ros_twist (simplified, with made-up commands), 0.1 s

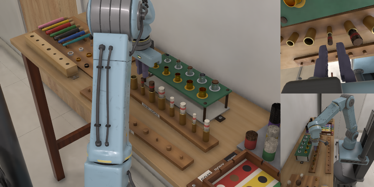R 413 324 101, 0 -1 -100, -1 -100 1, 15. Base. Camera -193 -477 765, 48 64 -60, 78 -63 -5

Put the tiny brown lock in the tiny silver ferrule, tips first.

twist: {linear: {x: -0.005, y: -0.001, z: -0.001}, angular: {x: 0.00, y: 0.00, z: 0.00}}
gripper: {position: 0.015}
cmd_vel: {linear: {x: 0.000, y: 0.000}, angular: {z: 0.00}}
